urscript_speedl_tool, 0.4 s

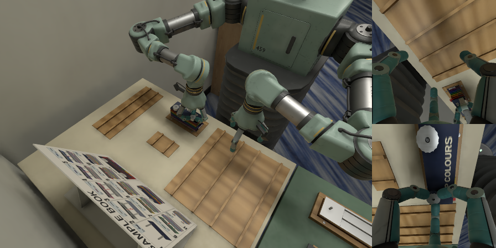R 34 648 563, 0 100 -1, 95 0 30, 20, tips 0 -18 132, 16 6 131, -14 12 132. L 206 606 441, 0 100 0, -62 0 -79, 110, tips 0 63 147, 55 -31 147, -55 -32 147. Base. Camera 708, 1 77 64, 100 -1 0

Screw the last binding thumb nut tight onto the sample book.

speedl(in_tool([0.000, 0.000, 0.000, 0.00, 0.00, 0.07]), a=5) # right
rq_move(246) # right
set_thumb([0.000, 0.000, 0.000]) # right
set_index([0.000, 0.000, 0.000]) # right
set_middle([0.000, -0.003, -0.001]) # right
speedl(in_tool([0.000, 0.000, 0.000, 0.00, 0.00, 0.00]), a=5) # left
rq_move(56) # left
set_thumb([0.000, 0.000, 0.000]) # left
set_index([0.000, 0.000, 0.000]) # left
set_middle([0.000, 0.000, 0.000]) # left
set_base([0.000, 0.000, 0.000])
